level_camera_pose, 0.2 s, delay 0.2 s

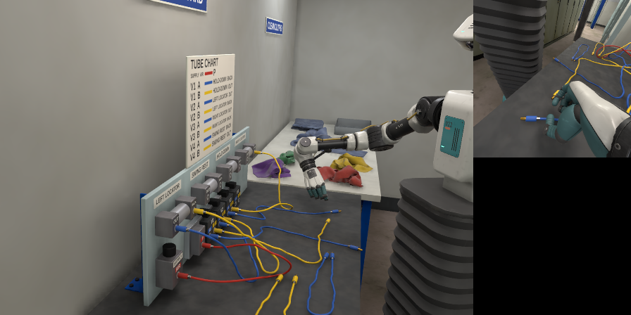R 388 606 1610, 44 90 -2, -7 1 -100, 10, tips 17 29 107, 18 65 108, 6 43 74, -10 40 66, -21 39 60. Base. Camera 1510, 1 26 96, 100 -3 0
R597651652544590498493501400010t500500500i500500500m500500500r500500500l500500500 B500500500

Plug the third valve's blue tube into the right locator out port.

R599657653544590497494500400010t500499499m500500501
